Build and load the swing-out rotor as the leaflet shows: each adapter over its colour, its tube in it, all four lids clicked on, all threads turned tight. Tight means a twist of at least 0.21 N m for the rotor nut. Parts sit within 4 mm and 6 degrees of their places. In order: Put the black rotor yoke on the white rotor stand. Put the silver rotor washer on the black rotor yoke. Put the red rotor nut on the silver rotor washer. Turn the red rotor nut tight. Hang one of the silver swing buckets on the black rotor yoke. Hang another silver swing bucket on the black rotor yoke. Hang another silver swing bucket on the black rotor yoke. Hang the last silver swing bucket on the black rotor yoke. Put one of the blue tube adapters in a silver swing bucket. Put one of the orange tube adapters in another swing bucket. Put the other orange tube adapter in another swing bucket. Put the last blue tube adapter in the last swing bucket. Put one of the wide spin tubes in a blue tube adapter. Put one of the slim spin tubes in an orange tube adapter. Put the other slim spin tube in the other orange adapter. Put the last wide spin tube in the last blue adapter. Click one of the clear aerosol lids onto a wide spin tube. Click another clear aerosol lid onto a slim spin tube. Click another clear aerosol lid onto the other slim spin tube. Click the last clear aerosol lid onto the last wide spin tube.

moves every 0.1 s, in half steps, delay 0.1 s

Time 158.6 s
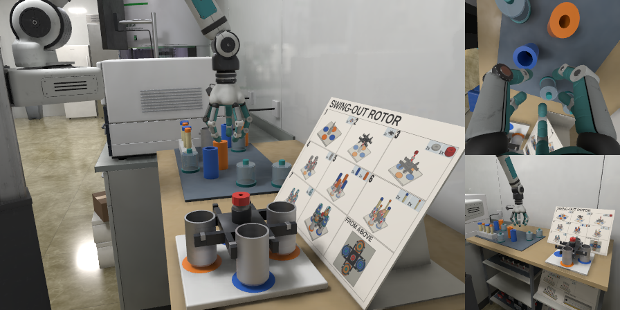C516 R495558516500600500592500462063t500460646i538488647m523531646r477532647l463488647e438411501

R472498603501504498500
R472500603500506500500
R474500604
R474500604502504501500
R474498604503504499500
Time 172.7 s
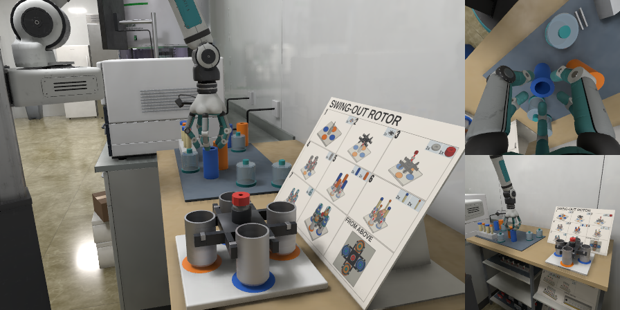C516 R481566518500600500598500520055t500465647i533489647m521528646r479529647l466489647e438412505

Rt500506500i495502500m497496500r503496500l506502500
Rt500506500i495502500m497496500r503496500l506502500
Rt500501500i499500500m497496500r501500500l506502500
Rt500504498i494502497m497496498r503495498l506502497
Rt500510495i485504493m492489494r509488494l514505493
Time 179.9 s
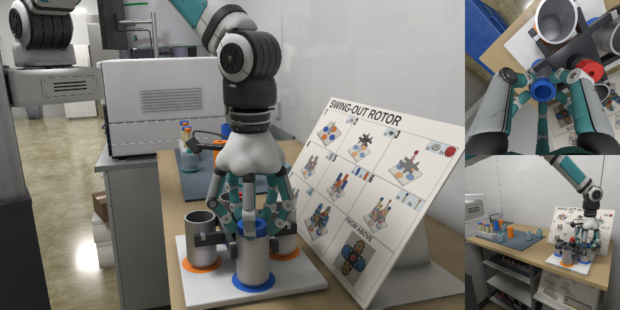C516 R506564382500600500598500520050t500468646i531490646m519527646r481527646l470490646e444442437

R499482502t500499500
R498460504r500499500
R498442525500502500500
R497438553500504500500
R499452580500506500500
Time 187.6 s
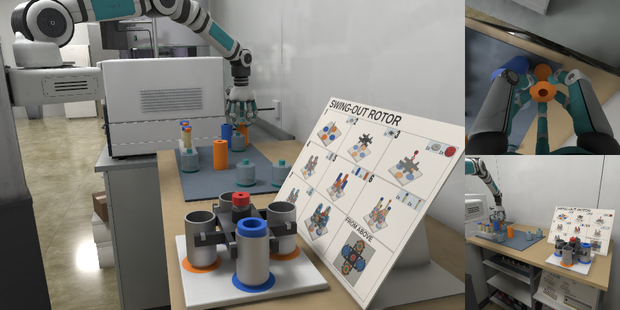C516 R508568616500600500593500464040t500473646i527491646m517524646r484523646l474491646e444459551

hold
R499476497
R499450497i479508489m488482490l519508490
R500424496
R498410488
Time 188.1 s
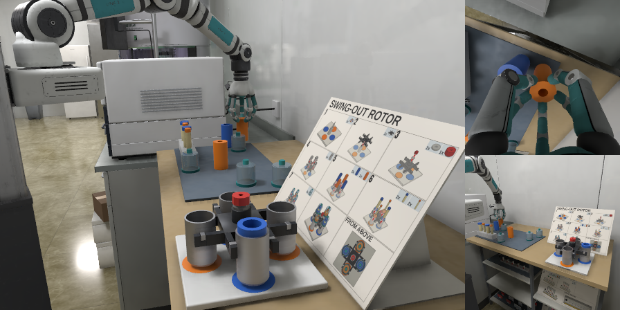C516 R508561616500600500593500464040t500473646i527491646m517524646r484523646l474491646e443456550

R496416462500498500500
R492434432
R491456407500496500500
R489472396499496502500
R488484393499496502500
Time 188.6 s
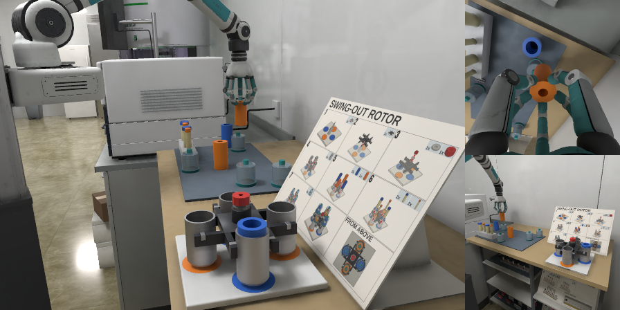C516 R507544600500600500594500466040t500473646i527491646m517523646r484523646l474492646e440435541

R488490393500496500500
R488494393498496499500
R488494393497496501500
R488494393499496502500
R489494391500496500500r513479487
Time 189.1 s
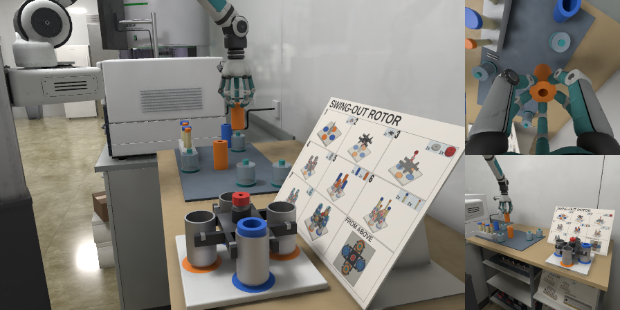C516 R503542571500600500595500470040t500473646i527491646m517523646r484523646l474492646e436419527

R489494391500496500500
R488494393497496501500
R488494393497496501500
R488494393500496500500
R488494393500496500500
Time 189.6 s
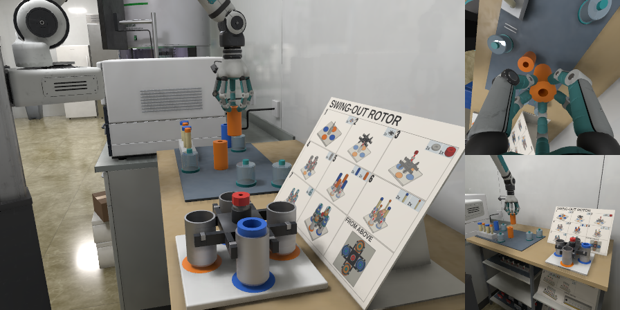C516 R500542542500600500596500473040t500473646i527491646m517523646r483523646l474491646e433410513

R486494392497494501500
R488494393
R488496393500496500500
R488496393500496500500
R488494393498496499500
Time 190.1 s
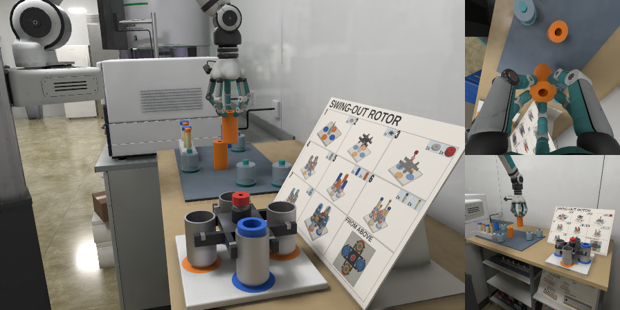C516 R497541513500600501597500478040t500473646i527491646m517523646r483523646l474491646e429404500

R487494395498496499500
R487494395498496499500
R488494393497496501500
R488496393499496502500i479509489l518509490
R487496395500496500500
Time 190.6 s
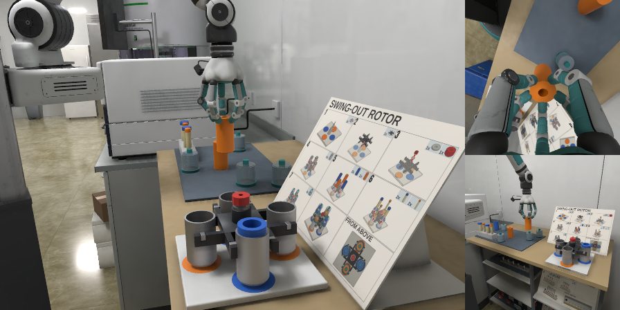C516 R494540483500600500598500482040t500473646i527491646m517523646r483523646l474491646e425402488

R487494395498496499500
R487494395498496499500
R487494395498496499500
R487494395497496501500
R488494393497496501500
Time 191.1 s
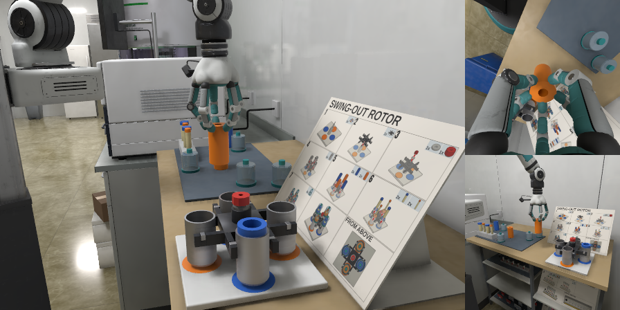C516 R490539454500600500599500486040t500473646i527491646m517524646r483523646l474492646e424402477

R487496395500496500500
R487496395500496500500
R487494395497496501500
R487494395498496499500
R486498397498496499500
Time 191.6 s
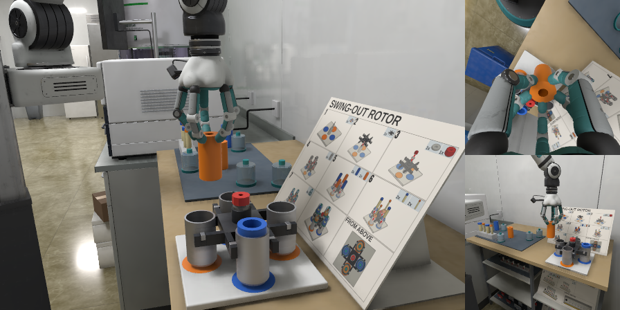C516 R487538425500600500599500490040t500473646i527491646m517524646r483523646l474492646e424405466

R488500398498496499500
R489504407497496501500
R490508420497496501500
R493516443
R495520465
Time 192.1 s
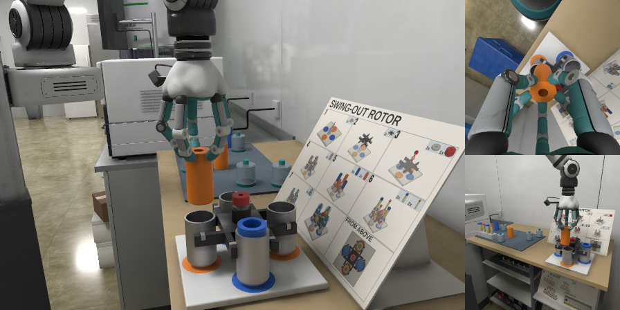C516 R484540400500600500600500493040t500473646i527491646m517524646r483523646l474492646e426411453

R495512485
R497502497500500500500
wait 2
Rm489481490r513478487l518509491
hold
R500498506
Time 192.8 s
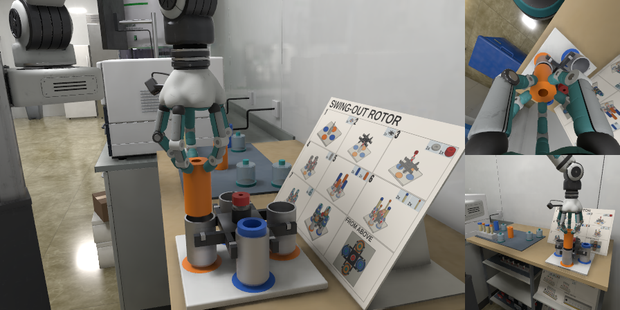C516 R484543396499600500600501494040t500473646i527491646m517523646r483523646l474492646e427414449

hold
R498498504
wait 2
R498502499499500497500
R498506499
R498506499499500497500
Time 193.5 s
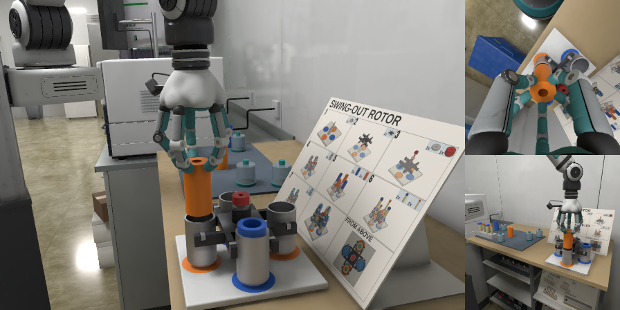C516 R484543397500600499600500494040t500473646i527491646m517523646r483523646l474492646e427414450

R499506502
R499506502
R499510502
R497516501
R497524501
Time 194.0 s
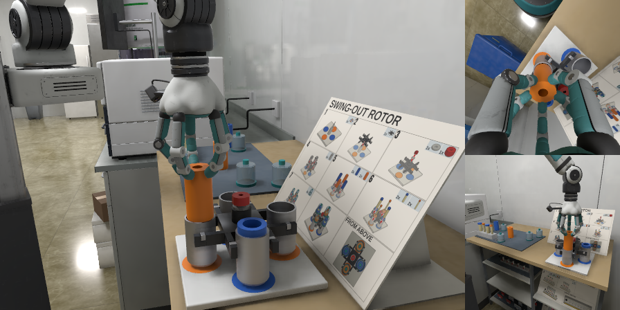C516 R484546396501600499600499494040t500473646i527491646m517523646r483523646l474492646e428415449

R499536502
R499544502
R499546502
R499542502t500511496i484507493m492486493r511483491l513507494
R497536501t500504498i494503498m497495498r504494497l505502498
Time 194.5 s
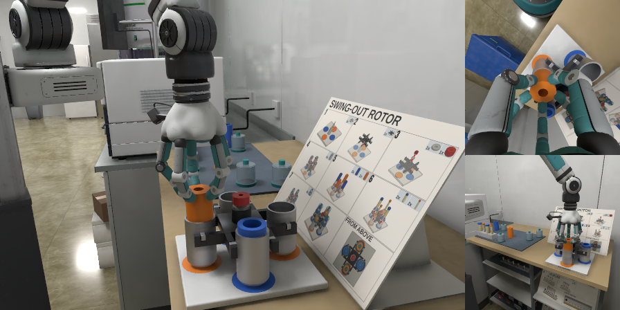C516 R484557396501600499600499494040t500473646i527491646m517523646r483523646l474492646e431420445

R497528501t500499500i501500500m500501500r499500500l499500500
R499520502
R499514502t500499500m501500500r500500499
R497506501i501500500m501500500r500500499l500500499
R497500501t500497500i502499500m502502500r499502500l498499500
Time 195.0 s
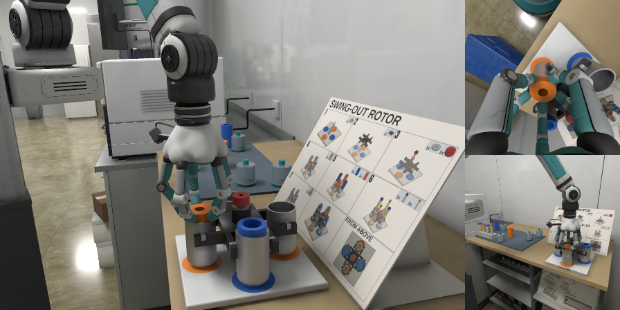C516 R484564396501600499600499494044t500471646i529490647m518525646r482524647l472491646e434425443

Rt500494500i505498500m503504500r497505500l494498500
Rm503504500r497505500
Ri503499500m502502500r498503500
R498486504
R499466508
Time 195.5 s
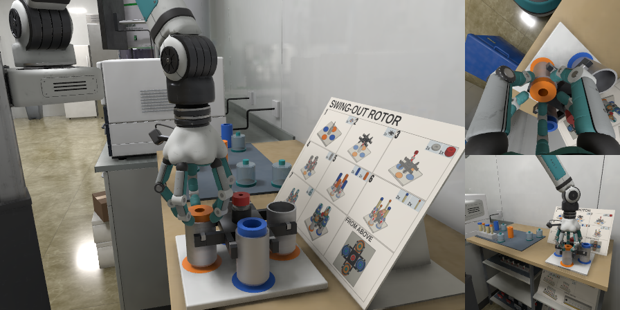C516 R484564396501600499600499494055t500465646i534489647m521529646r479529646l467489646e434424443

R499452528
R499454560
R500464589
R502478605
R502490609
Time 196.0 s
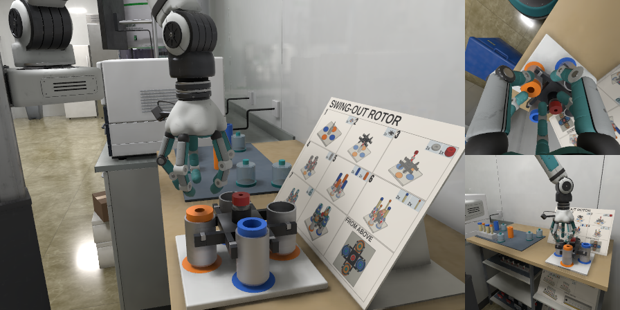C516 R484555408501600499600499494056t500465646i534489647m521529646r479529646l466489646e431416452

R502496609
R500500608502498501500
R500502608
R502500609
R502500609
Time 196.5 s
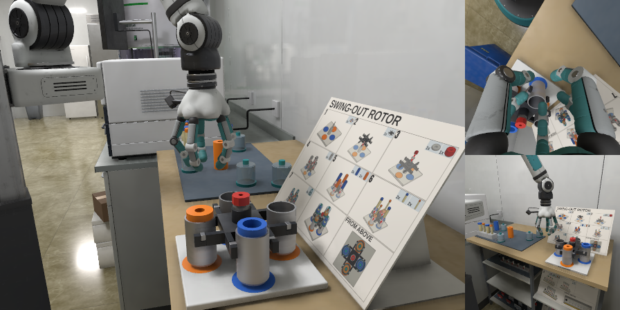C516 R485554438501600499600499494056t500465646i534489647m521529646r479529646l466489646e431409466

R500500608
R500500608
R500500608
R500502608
R500502608
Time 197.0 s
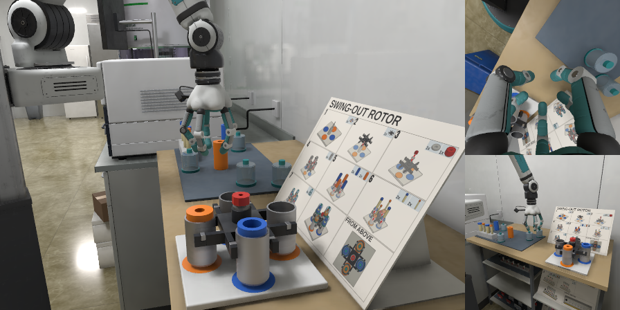C516 R486554468501600499600499494056t500465646i534489647m521529646r479529646l466489646e431406480

R500500608
R502500609
R503502607
R503502607
R501500607
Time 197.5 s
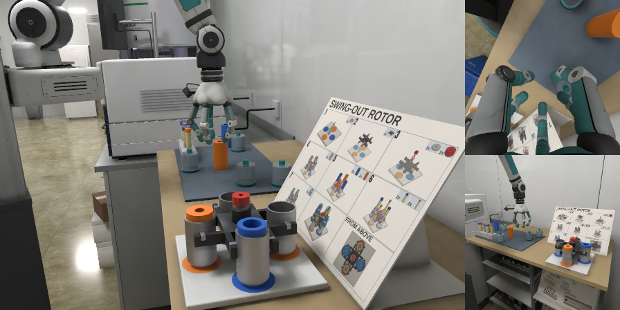C516 R487555499501600498600499494056t500465646i534489647m521529646r479529646l466489646e432406494

R500502608
R501504607
R504506601
R503512592504498502500
R502518574
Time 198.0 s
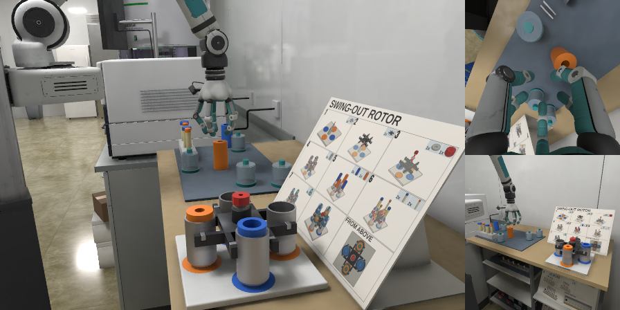C516 R488556528501600499600499494056t500465646i534489647m521529646r479529646l466489646e434409509

R500522548502500501500
R501518524
R501508507
hold
hold
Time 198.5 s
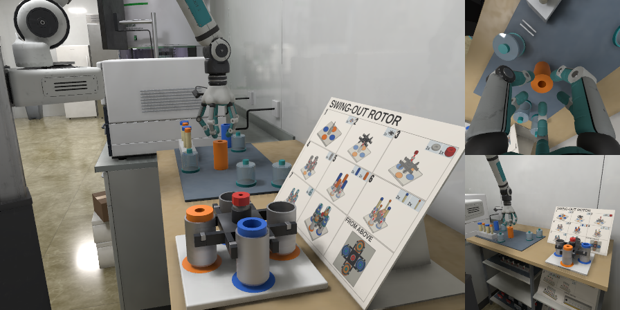C516 R488561541500600499600500495056t500465646i534489647m521529646r479529646l466489646e437414516

hold
hold
hold
R498498495
hold
hold
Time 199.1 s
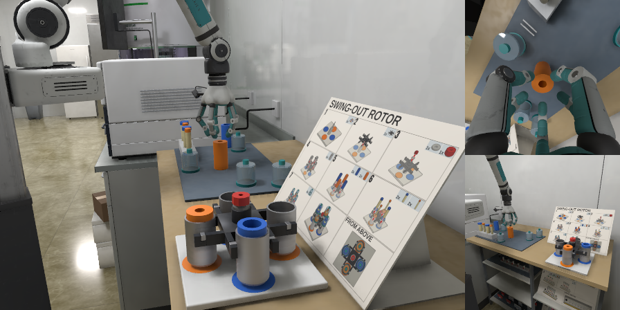C516 R488561540500600500600500495056t500465646i534489647m521529646r479529646l466489646e437414515

hold
R501516498
R501532498t500501500i498501500m499499500r500499500l501501500
R501534498t500504500i495502500m497496500r502496500l504502500
R499526497
R499514497t500504500i495502500m497496500r503497500l504501500
